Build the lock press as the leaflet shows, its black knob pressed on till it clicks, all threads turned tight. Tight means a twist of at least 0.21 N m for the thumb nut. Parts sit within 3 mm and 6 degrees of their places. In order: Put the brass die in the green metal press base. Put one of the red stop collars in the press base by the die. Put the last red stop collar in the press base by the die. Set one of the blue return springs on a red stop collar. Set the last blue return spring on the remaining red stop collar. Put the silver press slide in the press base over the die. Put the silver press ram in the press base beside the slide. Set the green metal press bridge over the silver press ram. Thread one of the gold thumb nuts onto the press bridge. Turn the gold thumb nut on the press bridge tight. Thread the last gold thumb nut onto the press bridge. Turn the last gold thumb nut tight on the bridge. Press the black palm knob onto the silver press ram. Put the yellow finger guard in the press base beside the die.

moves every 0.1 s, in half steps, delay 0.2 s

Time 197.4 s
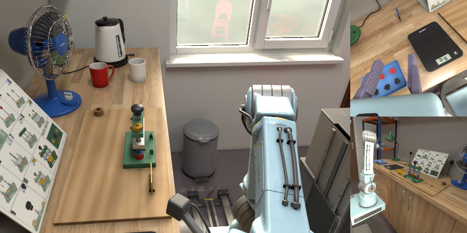C533 R490615317416548523526500596047e551586382

B500529500
B500522500
B500515500
B500508500
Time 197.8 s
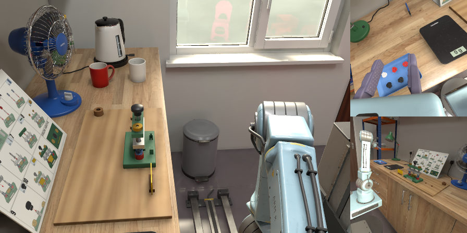C533 R492615299416548523526500597047e552586367

hold
hold
hold
hold
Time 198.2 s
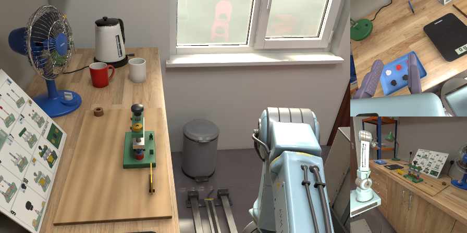C533 R492615294416548523526500597047e553586362

R498504534501512502468
R496510571501522502500
R495516594500530503500
R496524601501534504500
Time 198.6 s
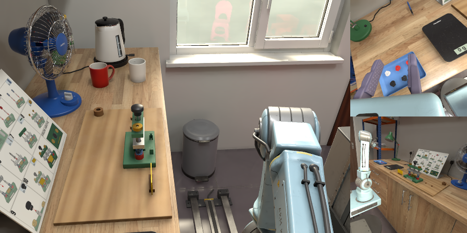C533 R492615297416548526530500596046e554585363

R496530605502534503500
R496530608502534503500
R496528605502536503500
R496530605502536503500
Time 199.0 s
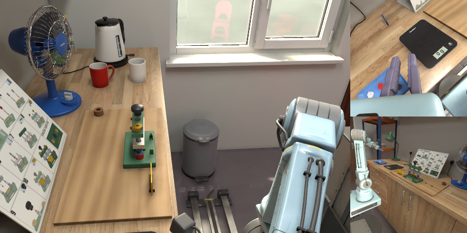C533 R491620316422546543549500587015e567584368

R498530604504536502500
R498528604504534502500
R495528604502534503500
R498528604502536503500
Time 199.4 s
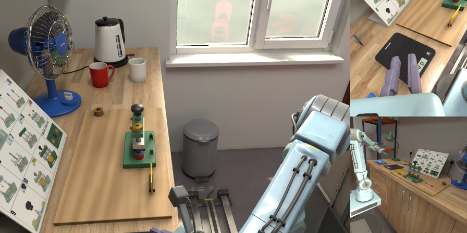C533 R490627343438543566573500569015e574585369

R498530601504536502500
R498530601504534502500
R498528601503534500500
R498528601503536500500
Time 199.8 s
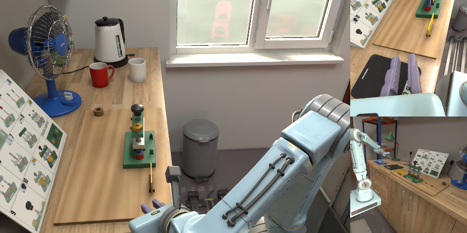C533 R490633366457540581589500547015e574585369

R498528601506534501500
R498530597506532501500
R500532573503524500500
R499534548500516500500
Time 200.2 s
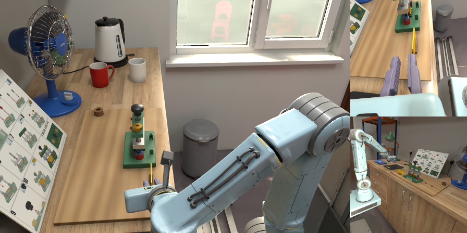C533 R489640389480537591598500521015e567584370

R499522526500508500500
R499508508
R500502500
hold
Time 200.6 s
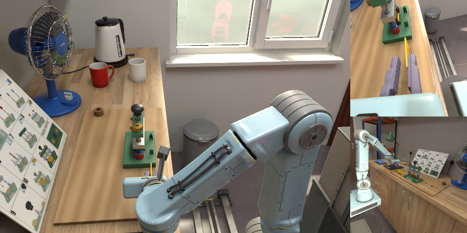C533 R489646401493536593600500508015e560584372

hold
hold
R497516502
R495532504
R492538503
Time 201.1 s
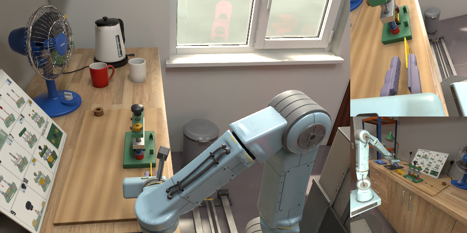C533 R489646401493536593600500508015e559584372

R495534504
R494524502
R496516501
R496508501
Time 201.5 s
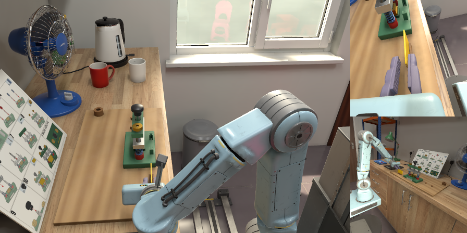C533 R488654402493536593600500508015e553585373

R498502501
hold
hold
hold
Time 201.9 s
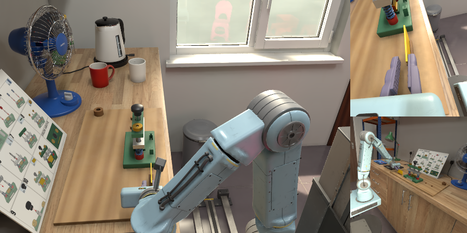C533 R487656402493536593600500508015e551585373

hold
R501500502
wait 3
R500500500500500500485
hold
hold
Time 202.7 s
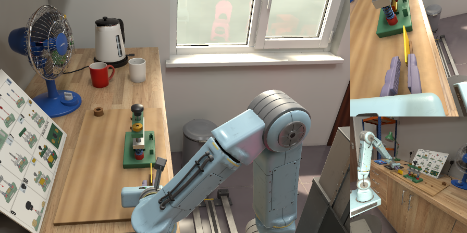C533 R487656402493536593600500508015e551585373

hold
hold
hold
hold
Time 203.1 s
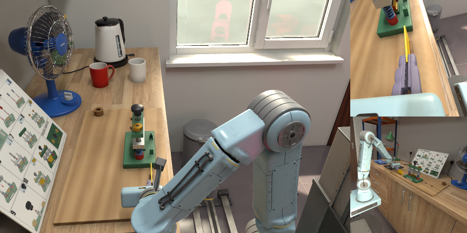C533 R487656402492536593600500508002e551585373

hold
R501472512
R499444526
R498438547
R494446569
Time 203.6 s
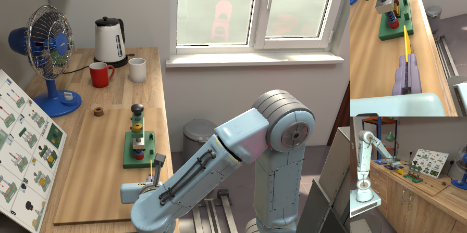C533 R487652404493536593600500508002e553585373

R492464586
R491480592
R489490596
R492496593
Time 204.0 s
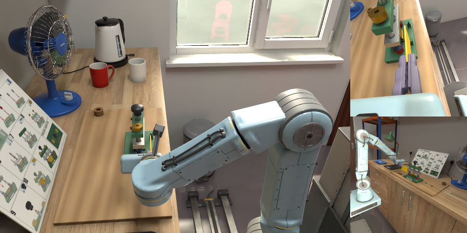C533 R486642420493536593600500508001e561584373

R492510573
R496520548501500502500
R497516522
R499506508
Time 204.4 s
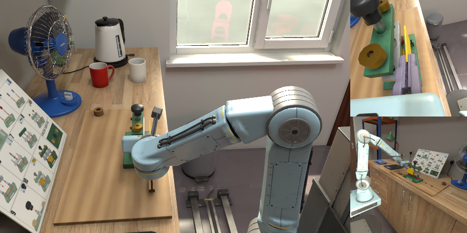C533 R484642438493536593600500508001e558584376

hold
hold
R500500500
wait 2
R501502502504500499500
R504504502510500500500
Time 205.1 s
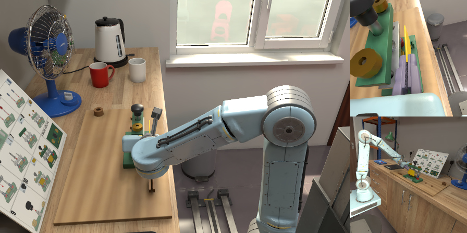C533 R484644440493536593600500508001e557584377

R504508502513500500500
R504508502510500500500
R501510502506500501500
R502510499
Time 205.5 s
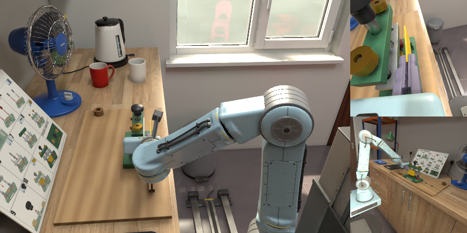C533 R484645440493530595600500508001e555585377

R499510498
R500508497494500499500
R500508500489500498500
R501510502487500500500
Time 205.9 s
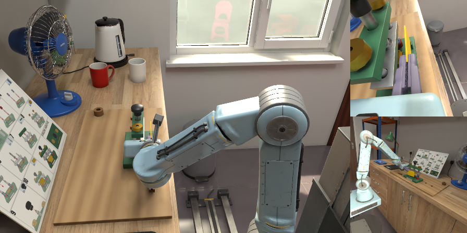C533 R485647440493528596600500508001e553585378

R498512501490500500500
R500512500
R500512500
R502512499
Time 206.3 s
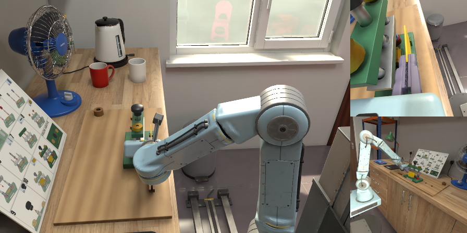C533 R484649441493535593600500508001e554585378

R500508500
R499504498
hold
hold
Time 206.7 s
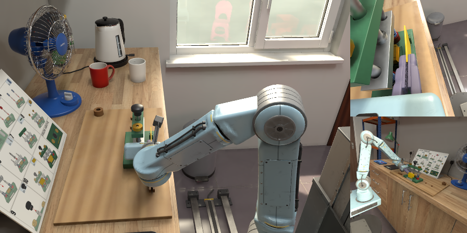C533 R485651441493535593600500508001e553585379

R500500500
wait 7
R500500500500500500510
R500502500500500500503
R501500494
R504492475
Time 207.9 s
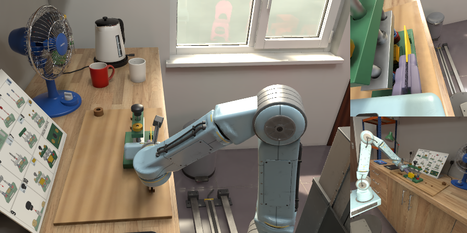C533 R485651441493535593600500508003e553585378

R509484456
R515478446499500498500
R520472443496500498500
R520456440490500500500
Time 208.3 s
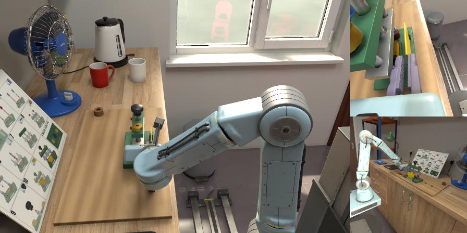C533 R486649435493535593600500508008e556584377

R516448445486500501500
R510466467490500500500
hold
hold
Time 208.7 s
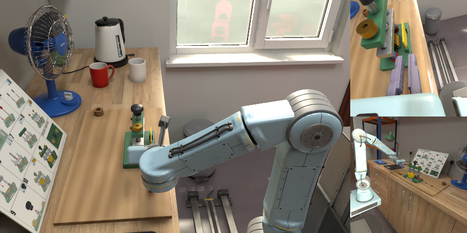C533 R490640423492542591600501508008e567584372

hold
R500496497499500498540
R504470479492500499540
R507444460484502499540
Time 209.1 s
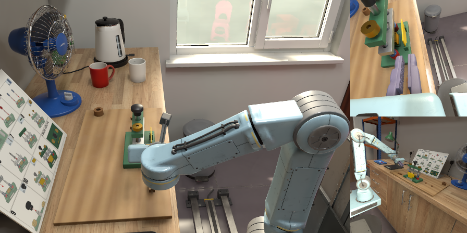C533 R490639422493543590600500508008e569584371

R508442457484500499540
R505456466489500498537
R504474482494500499500
hold
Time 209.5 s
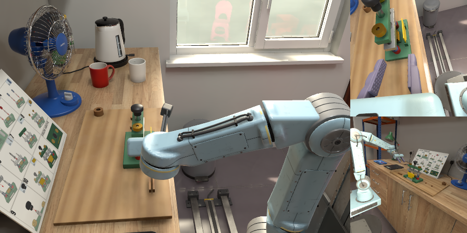C533 R491630415493551586600500508049e574585370

hold
hold
hold
hold
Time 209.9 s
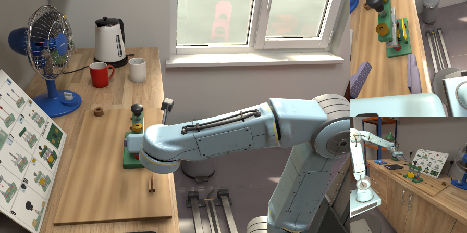C533 R492627412493553584600500508072e576585369

hold
hold
hold
hold
